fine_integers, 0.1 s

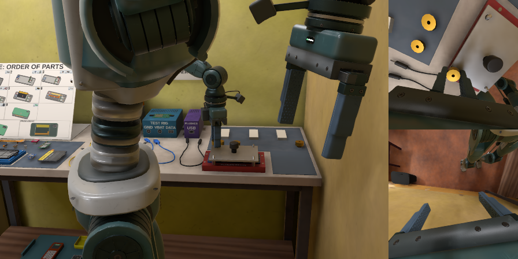R 224 -331 337, -17 2 -98, -1 100 2, 110. L 285 378 52, 0 0 -100, -4 -100 0, 27. Base. Camera 1 -751 500, 18 93 -33, 98 -20 -3
22361,-33068,33732,240,-29682,-281,11000,28490,37826,5241,-31404,676,-2,2717,0,0,0

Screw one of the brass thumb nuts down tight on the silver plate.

22356,-33070,33727,241,-29682,-284,11000,28493,37817,5255,-31387,-1239,-1,4217,19,-9,-5
